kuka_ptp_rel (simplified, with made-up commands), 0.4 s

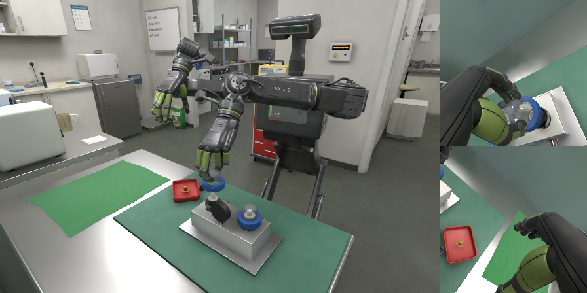R joints 96 55 -61 107 -106 98 -133, 493 -257 1078, 0 0 -100, 100 0 0, 96, tips 15 -12 123, 21 106 124, 4 106 125, -13 107 122, -28 104 102. L joints 100 4 -87 61 65 -79 61, 630 -26 993, 0 0 -100, -100 -3 0, 31, tips 14 -25 124, 23 -70 125, 6 -72 125, -10 -43 56, -22 -42 51. Torso joints 330. Camera 1070 269 1289, -78 -48 -39, -52 85 -2

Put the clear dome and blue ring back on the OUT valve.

R: PTP_REL {A1 -0.13, A2 0.13, A3 -0.01, A4 0.15, A5 -0.03, A6 -0.12, A7 0.04}
L: PTP_REL {A1 -1.35, A2 -0.11, A3 0.30, A4 -0.28, A5 -1.29, A6 0.53, A7 -0.02}
L: GRIP(16.7)
SET_torso({t1 1.0})
